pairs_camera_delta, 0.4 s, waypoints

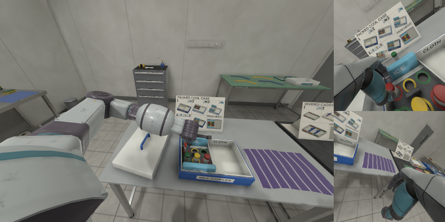R 568 421 209, 0 83 56, 63 -44 64, 60, tips 22 18 153, 30 98 155, 6 98 155. L 137 218 738, 0 85 53, -10 53 -84, 24, tips 22 -32 153, 30 -77 154, 6 -77 154. Base. Head 39 34. Camera 698, 0 -83 -56

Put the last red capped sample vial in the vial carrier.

R: position x=+0 y=+0 z=+1 rotation rx=-0.5 ry=+0.1 rz=+0.2 grip=+1 thumb thumb_x=+0 thumb_y=+0 thumb_z=+0 index index_x=+0 index_y=+0 index_z=+0 middle middle_x=+0 middle_y=+0 middle_z=+0 | L: position x=+0 y=+4 z=+4 rotation rx=-0.2 ry=+0.1 rz=+0.0 grip=-15 thumb thumb_x=+0 thumb_y=-13 thumb_z=-3 index index_x=-1 index_y=+7 index_z=-2 middle middle_x=+0 middle_y=+4 middle_z=-2 | base forward=+0 left=+0 turn_left=+0.0
